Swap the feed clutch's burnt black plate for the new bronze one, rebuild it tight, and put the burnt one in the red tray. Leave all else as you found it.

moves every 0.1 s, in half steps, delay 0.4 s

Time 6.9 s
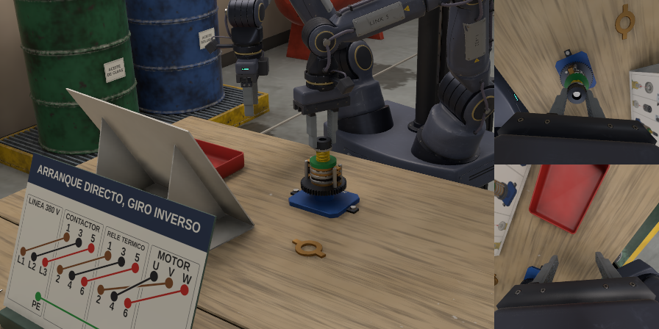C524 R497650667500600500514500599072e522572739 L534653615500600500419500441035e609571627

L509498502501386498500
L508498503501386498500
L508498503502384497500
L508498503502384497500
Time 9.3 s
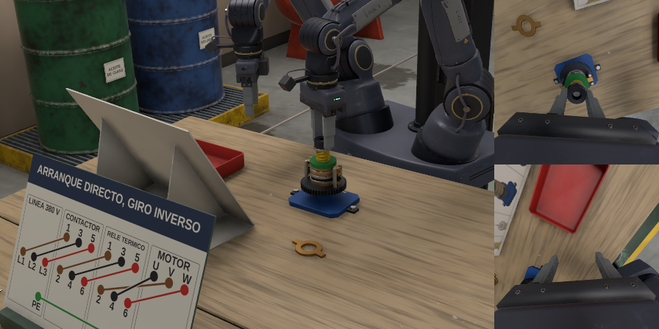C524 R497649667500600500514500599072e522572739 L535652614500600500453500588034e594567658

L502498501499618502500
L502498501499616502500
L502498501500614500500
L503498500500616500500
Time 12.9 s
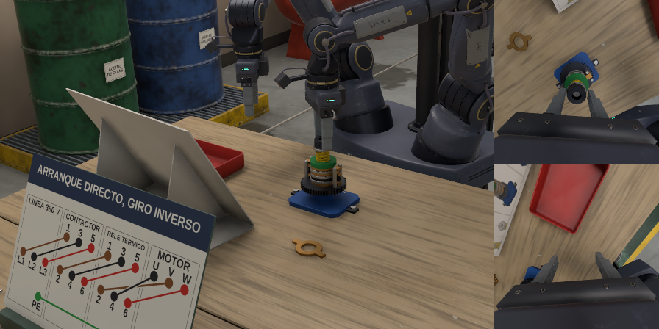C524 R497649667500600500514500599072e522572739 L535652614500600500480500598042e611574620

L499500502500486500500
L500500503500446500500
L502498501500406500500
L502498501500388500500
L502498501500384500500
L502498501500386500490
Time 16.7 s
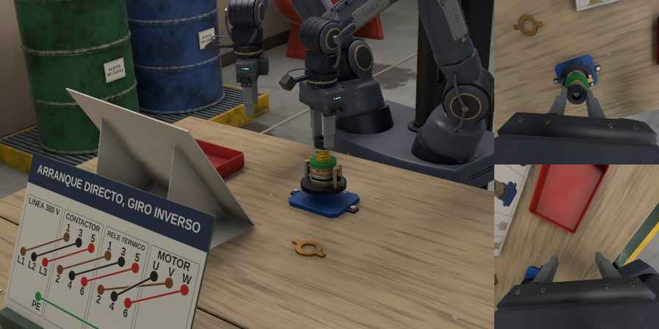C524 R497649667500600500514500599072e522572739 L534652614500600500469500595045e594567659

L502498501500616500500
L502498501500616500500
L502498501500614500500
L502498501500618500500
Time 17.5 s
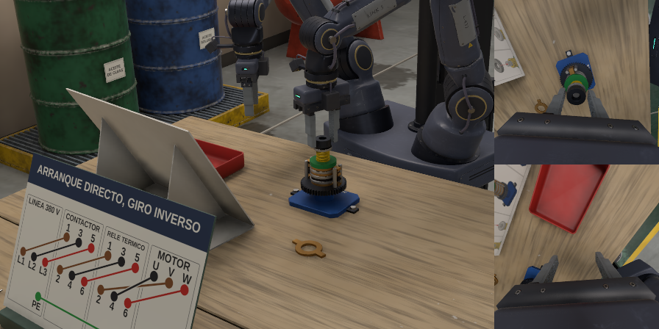C524 R497649667500600500514500599072e522572739 L534652614500600500599500513043e602566644

L502500501500616500500
L502500501500616500500
L503498500500616500500
L502498501500616500500
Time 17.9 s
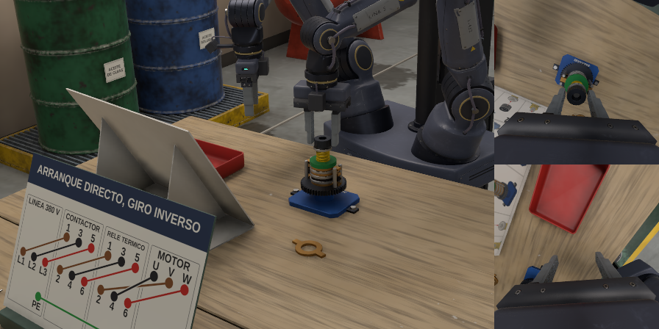C524 R497649667500600500514500599072e522572739 L534652614500600500575500434043e604567639

L502498501500614500500
L502498501499614502500
L502498501499616502500
L502500501500616500500
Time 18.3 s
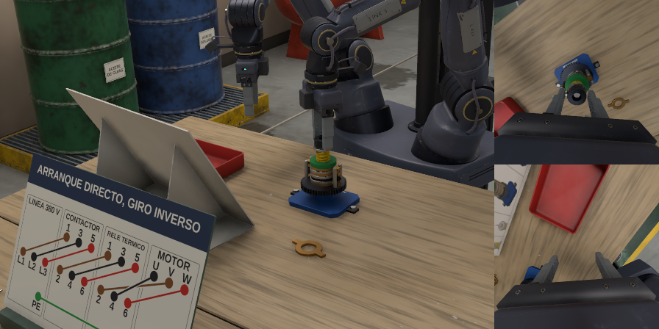C524 R497649667500600500514500599072e522572739 L534652614500600500506500400043e606568634

L502500501500616500500
L502498501500616500500
L502498501500616500500
L502500501500614500500
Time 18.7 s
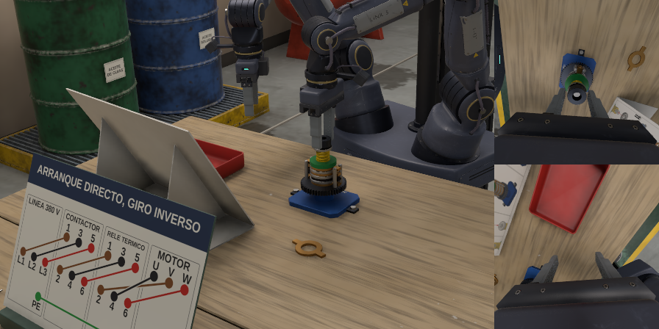C524 R497649667500600500514500599072e522572739 L534652614500600500428500430043e608569630

L502500501499614502500
L503498502499616502500
L502498501500608500500
L502498501500584500500
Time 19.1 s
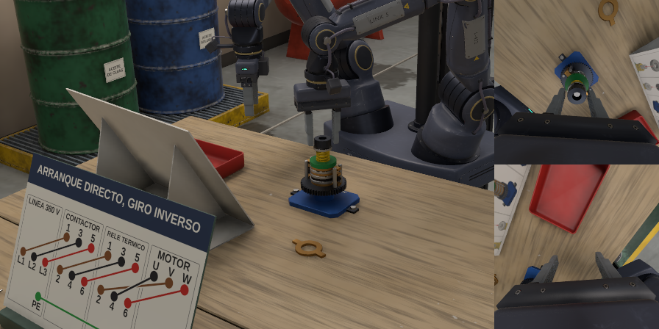C524 R497649667500600500514500599072e522572739 L534652614500600500402500522043e609571626

L502498501500558500500
L502498501500548500500
L502500501500546500500
L502500501500542500500e504510482
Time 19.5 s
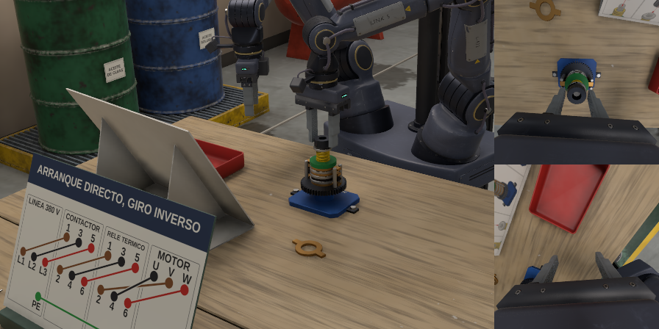C524 R497649667500600500514500599072e522572739 L534652614500600500445500584043e610572623

L502500501500522500500
L502498501500506500500
L502498501
hold
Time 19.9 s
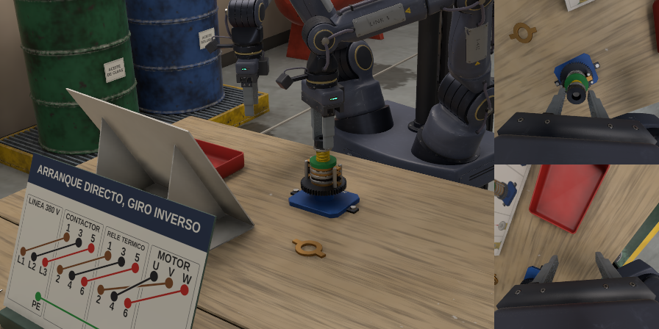C524 R497649667500600500514500599072e522572739 L534652614500600500478500597043e610574621

L502500501500500500485
L502498501500498500500
L502498501499486502500
L502498501499446502500
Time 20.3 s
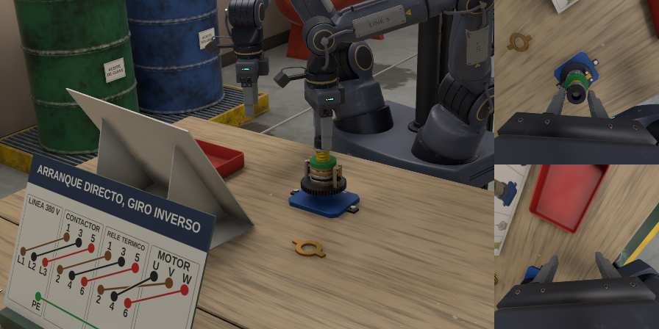C524 R497649667500600500514500599072e522572739 L534652614500600500481500598043e610574620

L502500501500406500500
L503498502502386501500
L502498501502384501500
L502498501500384500500
L502498501500386500490
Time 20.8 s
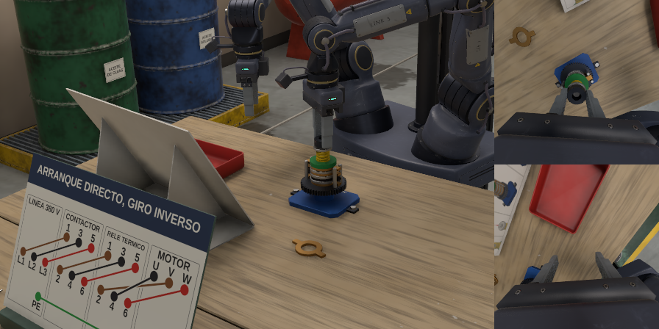C524 R497649667500600500514500599072e522572739 L534652614500600500454500589035e610573622

L503498500502386501500
L504498501500382500500
L504498501500386500500
L504498501500384500500
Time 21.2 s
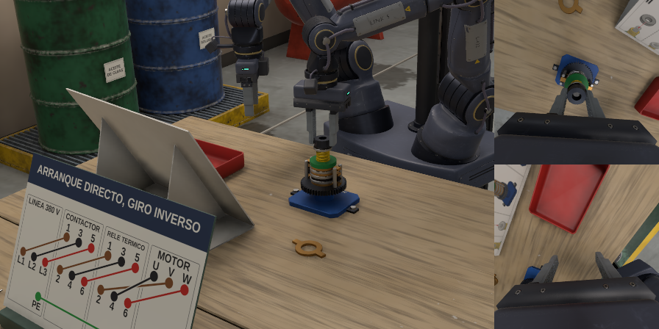C524 R497649667500600500514500599072e522572739 L534652614500600500401500512035e609571625

L504498501500384500500
L504498501500384500500
L504498501502384501500
L504498501502382501500
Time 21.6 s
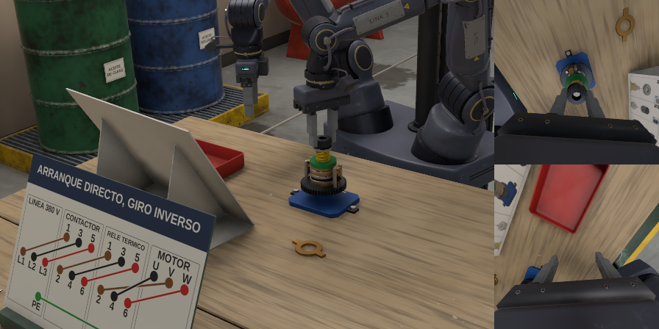C524 R497650667500600500514500599072e522572739 L534652614500600500428500431034e608570629

L504498501501384498500
L506498502501386498500
L505498504501384498500
L505498504503386500500
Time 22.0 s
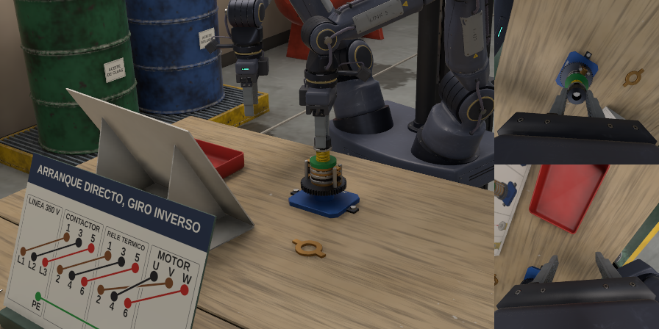C524 R497649667500600500514500599072e522572739 L534652614499600500497500400034e607569632

L505498504502386501500
L505498504503384500500
L505498504503386500500
L503498502502386501500
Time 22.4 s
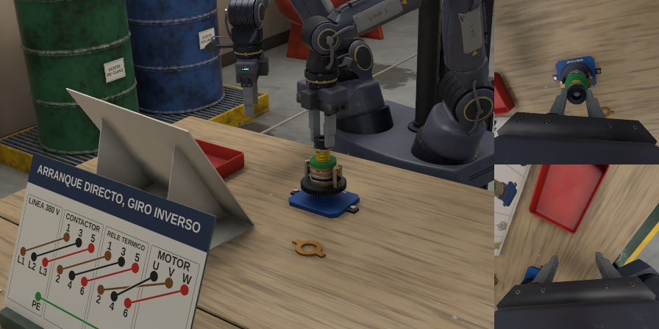C524 R497649667500600500514500599072e522572739 L534652614500600500575500434034e606568636

L503498502500384500500
L503498502500384500500
L503498502502384501500
L503498502502384501500
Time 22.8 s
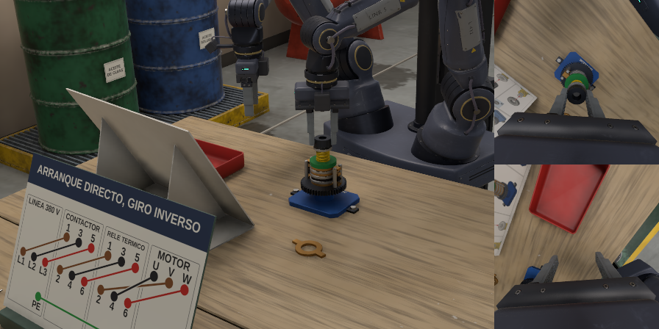C524 R497649667500600500514500599072e522572739 L534652614500600500597500525034e604567640

L503498502500386500500
L503498502500386500500
L503500502501386498500e472502545
L503500502501396498510e455506566
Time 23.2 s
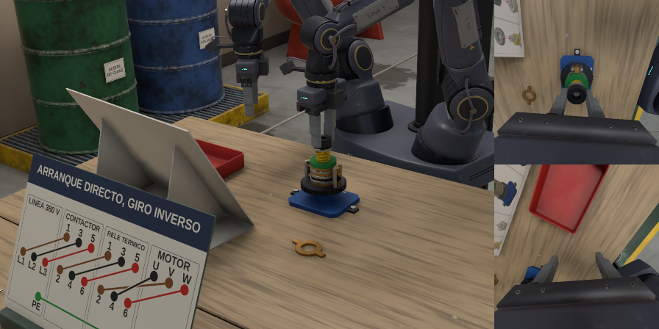C524 R497649667500600500514500599072e522572739 L534652614500600500542500591034e602566645

L503500502500438500508e464508555
L503500502500494500500e479506527
L503498500500552500500e497502498
L501498498500596500500
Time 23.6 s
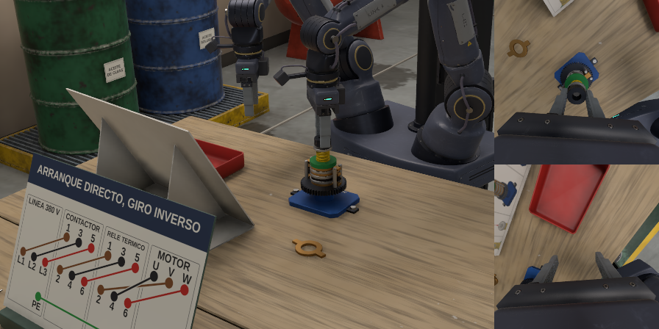C524 R497649667500600500514500599072e522572739 L534652614500600500468500595034e596566656

L503500500500614500500
L503498500500616500500e522496456
L502498501500614500500
L502498501499614502500
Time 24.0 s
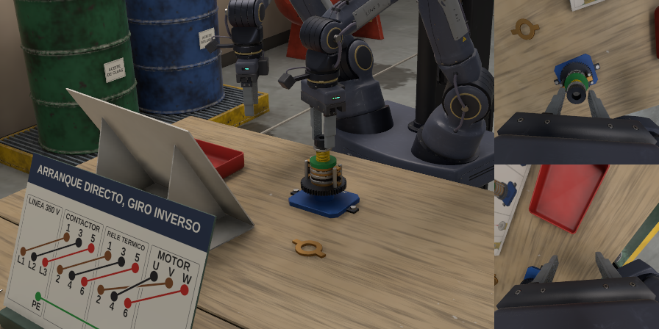C524 R497650667500600500514500599072e522572739 L534652614500600500489500599042e596567656

L502498501499614502500
L502498501500616500500
L502498501500616500500
L502500501500618500500
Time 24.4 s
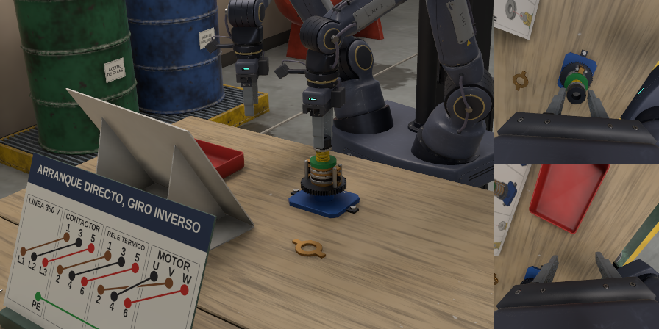C524 R497649667500600500514500599072e522572739 L535652614500600500569500572042e600566648

L503500500500616500500
L502498501499616502500
L502498501499616502500
L502498501498616499500
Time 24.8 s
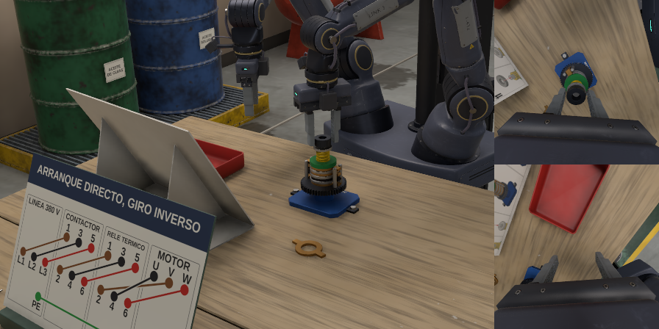C524 R497649667500600500514500599072e522572739 L534652614500600500600500493042e603566642

L502498501500614500500
L502498501500616500500
L503500500499614502500
L502500501500616500500
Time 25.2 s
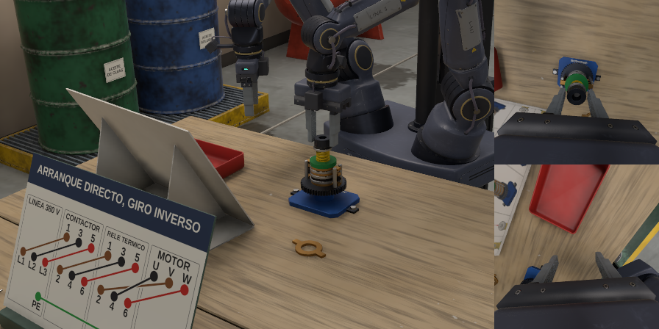C524 R497649667500600500514500599072e522572739 L535652614500600500558500419042e605567637

L502498501500614500500
L502498501500616500500
L502498501499616502500
L502500501499616502500
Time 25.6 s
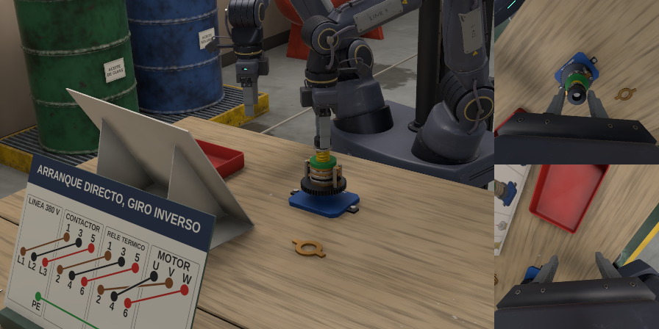C524 R497649667500600500514500599072e522572739 L535652614500600500475500403042e607568633

L502500501500614500500
L502500501498618499500
L502498501499616502500e502504491
L503498502499614502500
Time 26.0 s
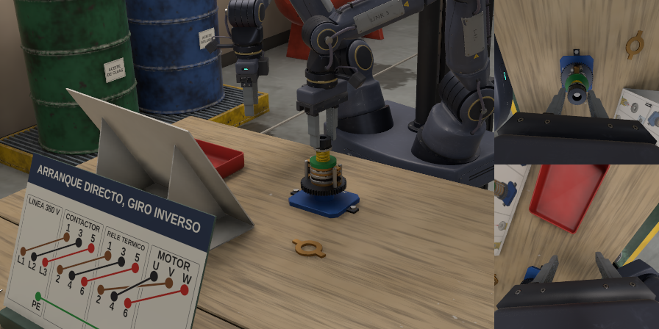C524 R497649667500600500514500599072e522572739 L535652614500600500410500457042e608570629

L503498502500616500500
L502500501500608500500
L500500500500584500500
L502498501500558500500
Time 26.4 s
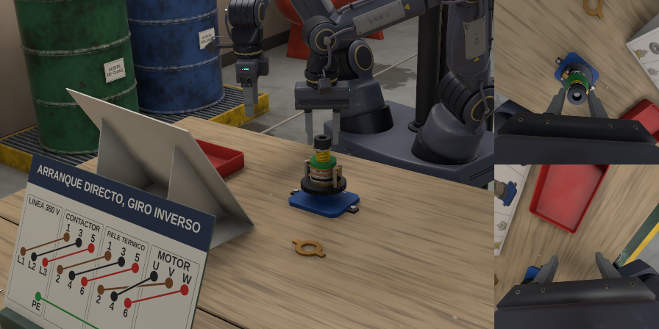C524 R497649667500600500514500599072e522572739 L535652614500600500406500533042e609571626

L502498501499548502500
L502498501499546502500
L502498501500540500500e504514475
L502498501500522500500
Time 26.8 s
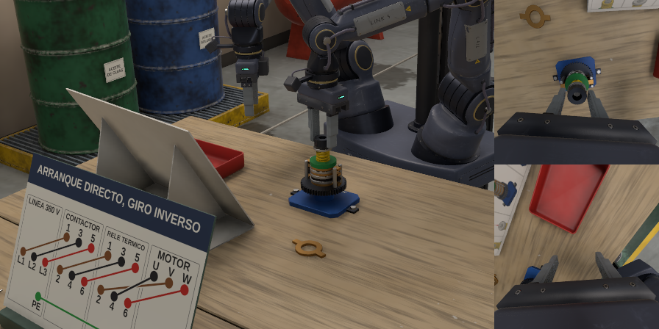C524 R497649667500600500514500599072e522572739 L535652614500600500454500589042e610572623

hold
hold
L502500504500498500486
L502500504501490498500
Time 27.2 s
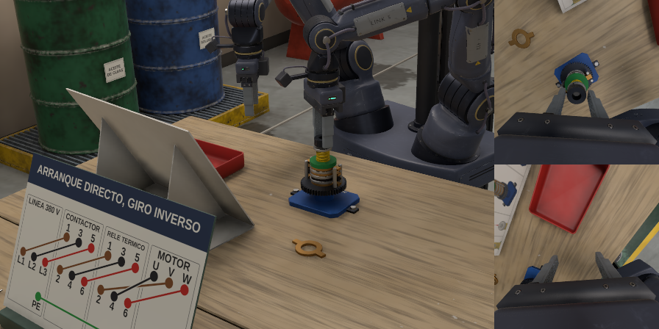C524 R497650667500600500514500599072e522572739 L535652614500600500480500598042e611574620

L500500503501450498500
L500498503500406500500
L502498501498390499500
L500498503500384500500
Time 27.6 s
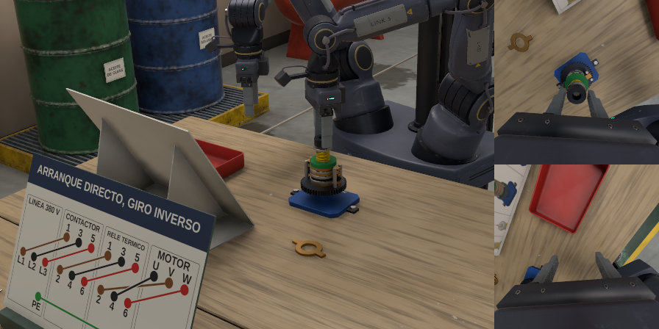C524 R497649667500600500514500599072e522572739 L535652614500600500479500598042e611574620

L502498501500384500500
L502498501498384499500
L503498502498384499490
L503498502500384500500
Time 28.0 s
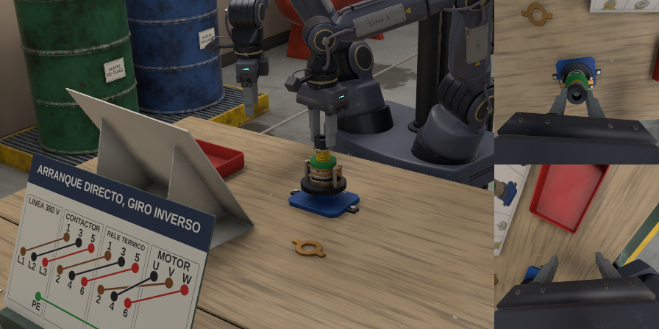C524 R497649667500600500514500599072e522572739 L534652614501600500422500563035e610572623

L503498502500386500500
L503498502500386500500
L503498502500382500500
L505498504500386500500
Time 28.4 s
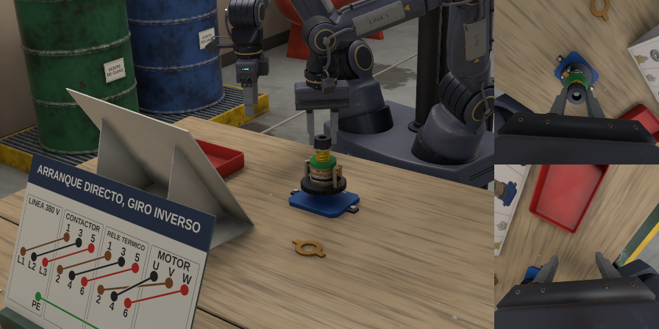C524 R497649667500600500514500599072e522572739 L534652614500600500402500479035e609571627

L505498504500386500500
L505498504501384498500
L505498504501382498500
L505498504501386498500
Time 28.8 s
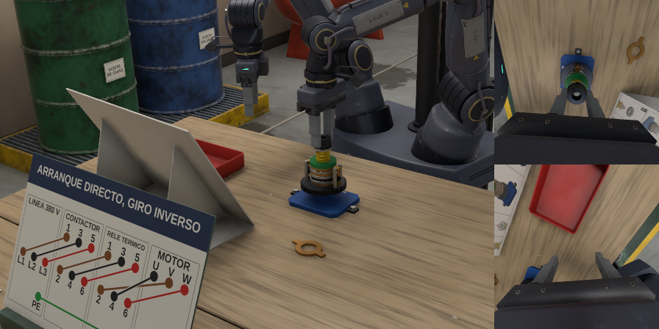C524 R497649667500600500514500599072e522572739 L534652614500600500463500407034e608569631

L506498505501386498500
L506498505501386498500
L505498507501384498500
L505498507501386498500
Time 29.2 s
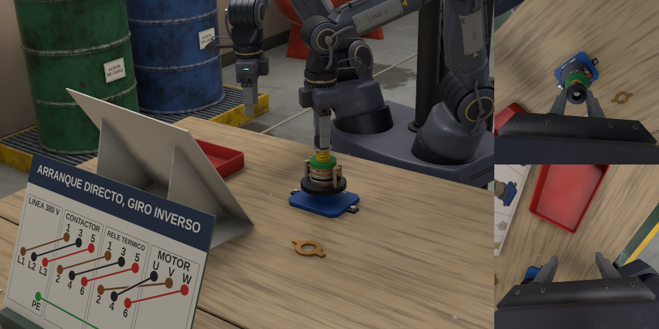C524 R497649667500600500514500599072e522572739 L534652614500600500548500412034e606568634

L505498507502388501500
L503498505502386501500
L503498505501382498500
L502498507501382498500
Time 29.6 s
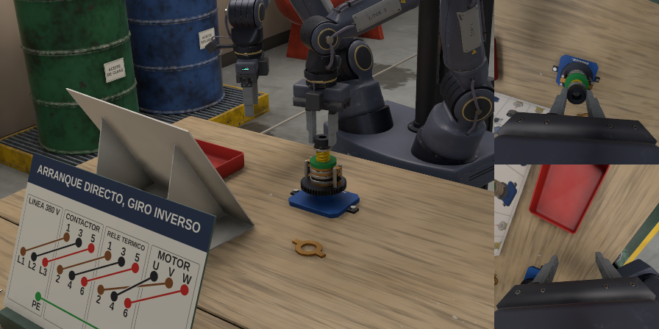C524 R497649667500600500514500599072e522572739 L534652614500600499595500470034e605567638

L502498507500384500500
L502498507500384500500
L501498506500384500500
L501498506500388500500
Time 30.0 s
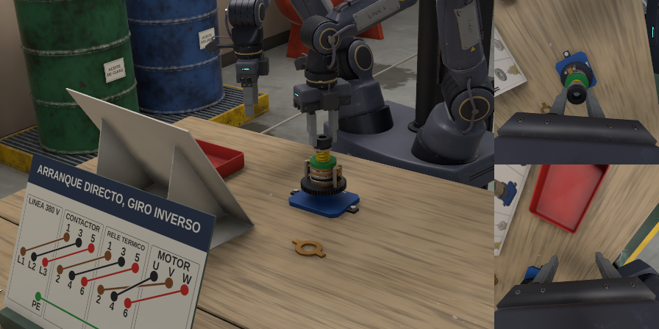C524 R497649667500600500514500599072e522572739 L534651614500600500578500562034e603566643

L502498504500388500500e476500540
L502498504500394500500e461504566
L500494503500430500500e463506563
L500488503
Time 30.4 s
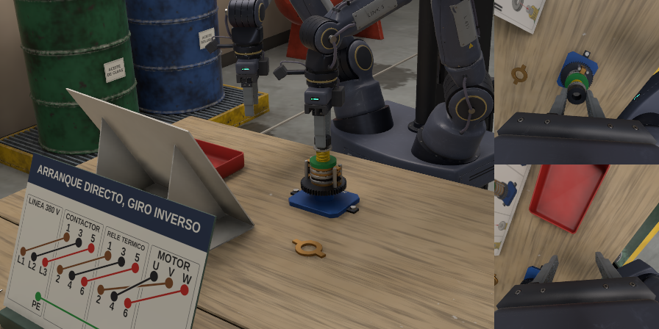C524 R497649667500600500514500599072e522572739 L535651614501600500502500600034e600566648

L500490503500498500500
L503496500e495502506
L503500500500500500500
hold
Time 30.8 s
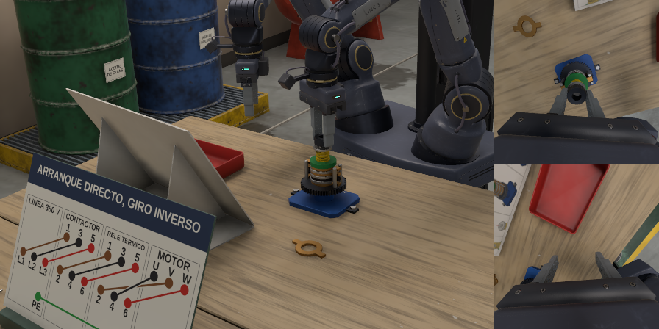C524 R497649667500600500514500599072e522572739 L534650615500600500452500588034e594567659

L503496500
L504482498e499500507
L508468493500502500500e497500513
L516474480500520500500e497502508
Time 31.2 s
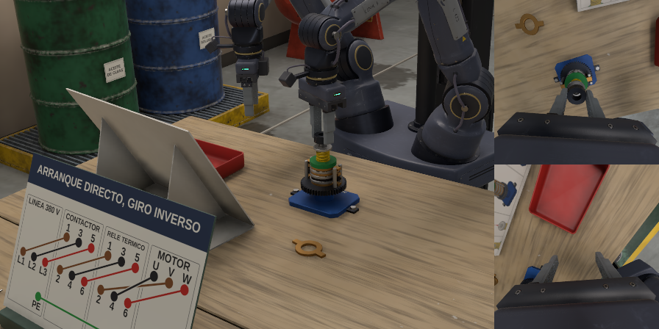C524 R497649667500600500514500599072e522572739 L534650615501600500452500588034e594567660

L527486460500544500500e501500488
L534496450500570500500
L535498449500590500500
L535498449500600500500
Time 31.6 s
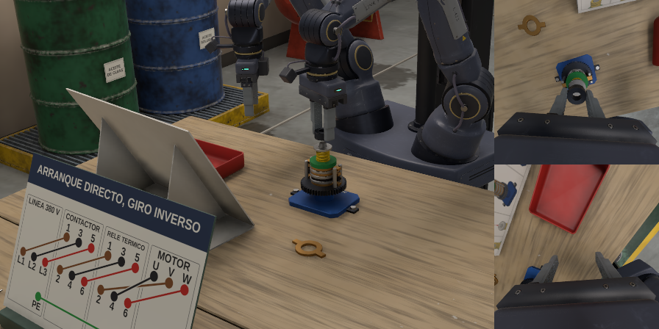C524 R497649667500600500514500599072e522572739 L535646613500600500454500589034e594567661

R503498500 L535498449500604500500
R511498489 L534498450500602500500
R521498473 L534498450500602500500
R537498453 L535500449500604500500
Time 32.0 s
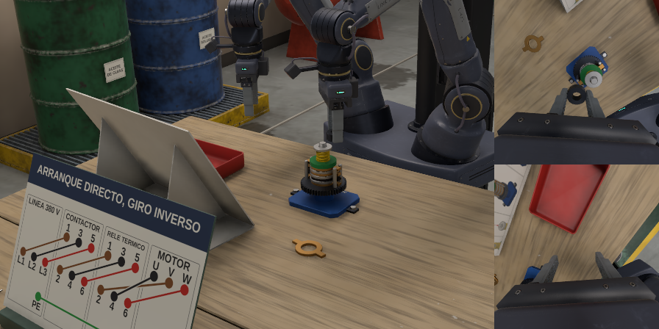C524 R497649667500600500514500599072e522572739 L543645601501600500520500598034e599566651

R551500433 L535502449500604500500
R560498420 L534508450500604500500
R563498417 L533514452500604500500
R564498416 L532522454500604500500
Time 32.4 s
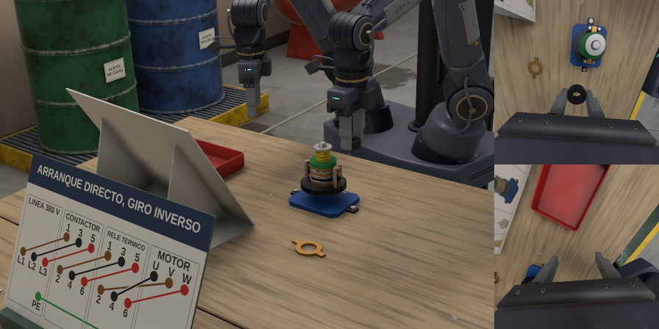C524 R500649663500600500514500599072e521573735 L549645591501600500577499564034e605566641

R564498416 L529530460500604500500
R563498417 L524536466500602500500
R563500417 L521540471500604500500
R560500420 L517542478500604500500
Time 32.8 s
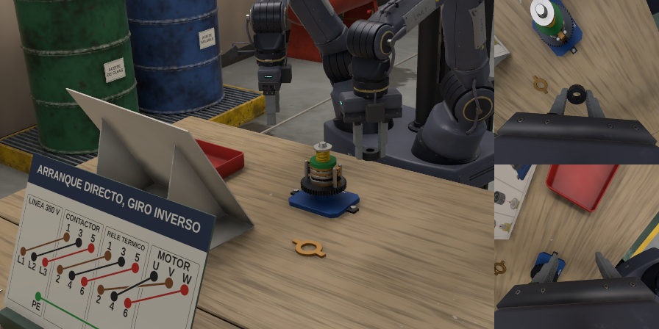C524 R515649643500600500514500599072e522576719 L557649579501600500598500480034e609568633

R554498428 L514544483500604500500
R539498447 L510546487500602500500
R527500465 L510550490500604500500
R515500484 L507548495499602502500
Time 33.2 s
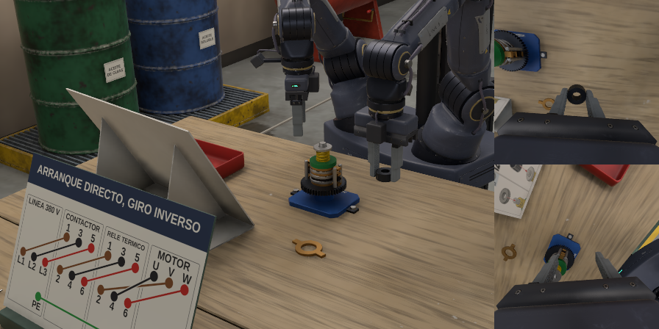C524 R527649626500600501514499599072e527582702 L562657572501600500563500422034e610571627

R508498493 L505548497499602502500
R502496497 L504550498500586500500
L502550501500560500500
L500550503500534500500
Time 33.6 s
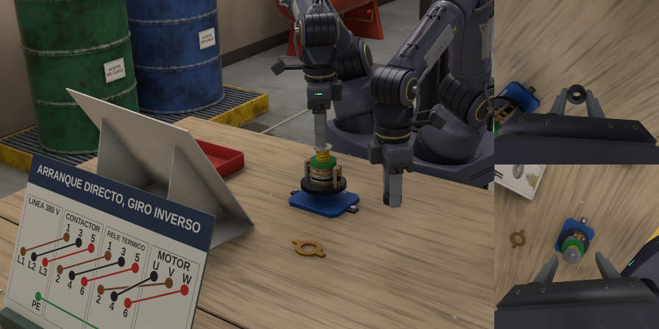C524 R535649615500600501514499599072e531586693 L564669569500600500481500402034e610574620

R502500504 L500546503
L500532503
R500498503 L500520503499500502515
L502508501
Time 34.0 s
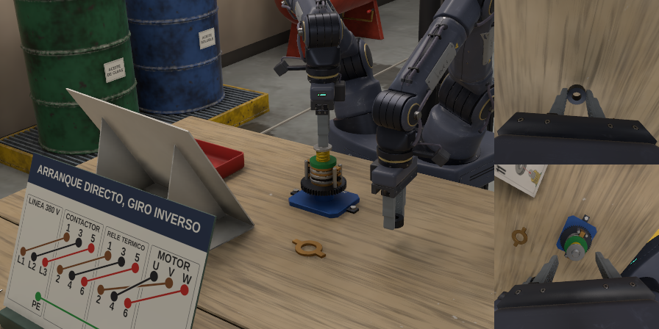C524 R535649614500600500514500599072e531586693 L564680568500600501438501421034e609578615

hold
hold
hold
L500498503
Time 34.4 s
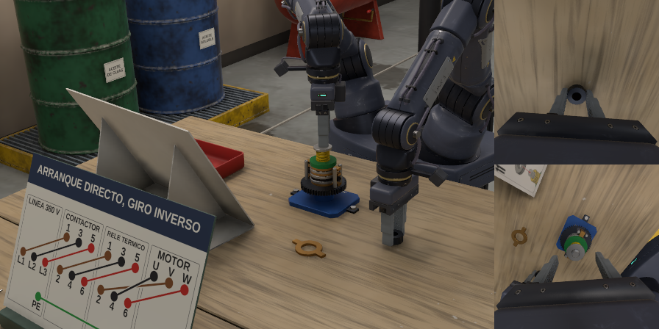C524 R535649614500600500514500599072e531586693 L564687568500600500436500423034e608580613

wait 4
R501498506 L499498504
hold
hold
hold
R496518502500498500500
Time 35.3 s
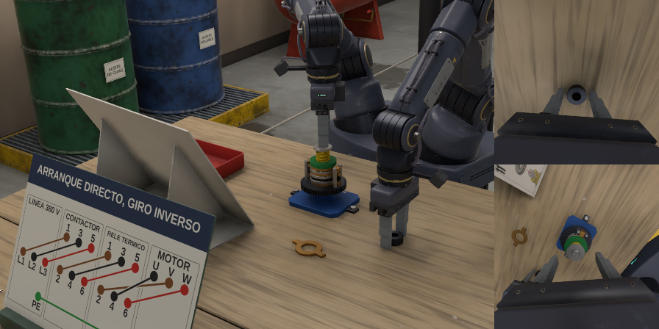C524 R535649615500600500514500599072e531586693 L564687568500600500437500423049e608580613

R494540501
R494556501
R499562502
R500562503
R502556504
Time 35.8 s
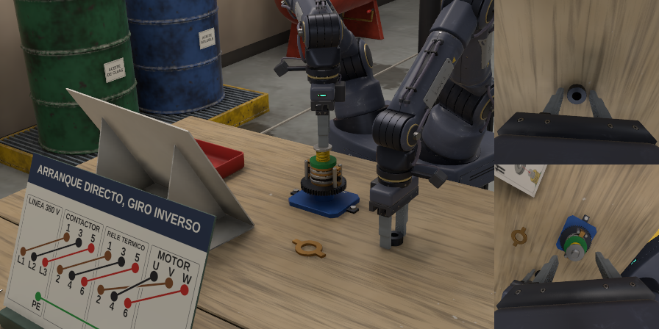C524 R535652615500600500513500599072e530587692 L564687568500600500437500423049e607580613

R500540503
R500522503
hold
hold
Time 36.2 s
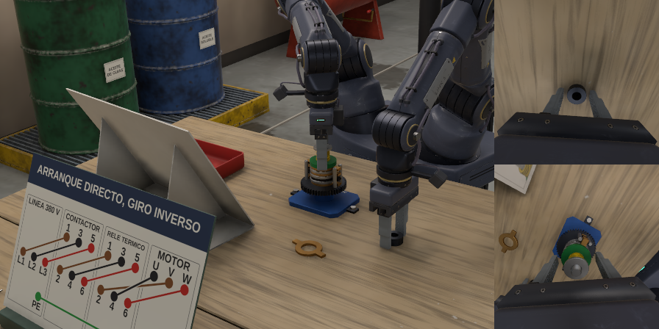C524 R534667614500600500513500599072e528590690 L564687568500600500437500423049e608580613

R500498503500500500473
hold
hold
hold
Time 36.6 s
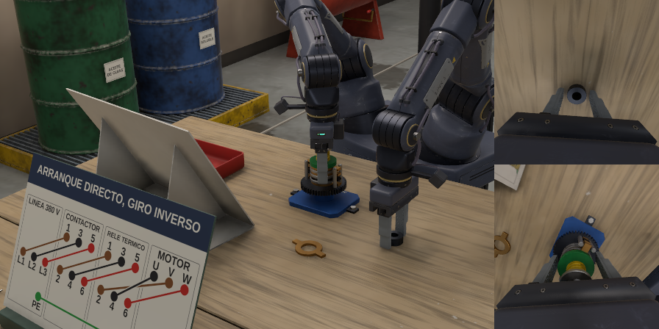C524 R534670614500600500513500599072e528591690 L564687568500600500437500423049e608580613

hold
hold
hold
hold
R500490503
